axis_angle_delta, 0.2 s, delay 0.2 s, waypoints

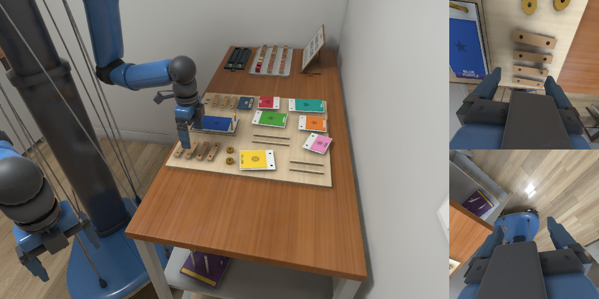R 474 -166 90, 0 0 -100, 0 -100 0, 94. L 287 279 65, 0 1 -100, 51 -86 0, 94. Base. Camera 940 -117 626, -60 48 -64, 66 75 -5

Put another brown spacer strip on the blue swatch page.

left position: -2.3 -3.5 -1.5; rotation: -0.29 0.12 -0.95 1.6
base: 0.0 0.0 0.0
